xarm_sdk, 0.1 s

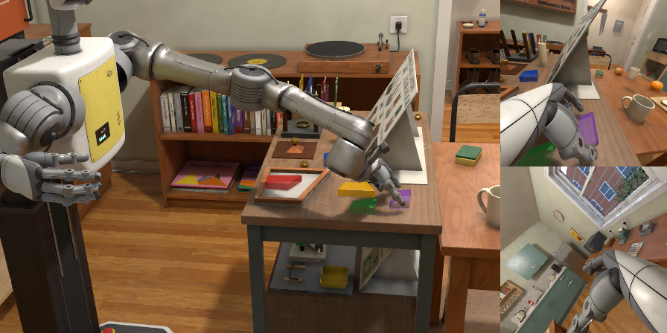R 297 -466 343, 83 55 -10, 55 -84 -3, 104, tips 9 -10 133, 25 112 135, 7 113 135, -11 113 131. L 854 99 34, 66 9 -75, 15 -99 2, 50, tips 11 -5 134, 16 -95 135, 7 -47 80, -11 -44 72. Base. Camera 820 -1453 827, -20 88 -42, 98 20 -5
right.set_servo_cartesian([296.7, -466.4, 343.4, -165.1, -83.9, 18.5])
right.set_gripper_position(850)
right.move_thumb(8.8, -10.0, 133.1)
right.move_index(24.9, 112.2, 134.9)
right.move_middle(6.5, 112.7, 135.3)
right.move_ring(-11.4, 113.1, 131.4)
left.set_servo_cartesian([854.0, 99.5, 34.0, 178.6, -41.8, 9.4])
left.set_gripper_position(407)
left.move_thumb(11.2, -5.3, 133.9)
left.move_index(16.4, -95.0, 135.2)
left.move_middle(6.8, -47.4, 80.2)
left.move_ring(-10.7, -43.6, 71.5)
base.move(0.0, 0.0, 0.0)

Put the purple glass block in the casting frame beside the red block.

right.set_servo_cartesian([296.7, -466.6, 343.3, -165.8, -84.0, 19.2])
left.set_servo_cartesian([858.0, 99.0, 23.7, 178.7, -41.9, 9.2])
left.set_gripper_position(361)
left.move_thumb(11.2, -6.3, 133.9)
left.move_index(16.4, -93.0, 135.2)
left.move_middle(6.8, -46.4, 80.2)
left.move_ring(-10.7, -43.6, 70.5)
base.move(0.0, -0.2, 0.0)
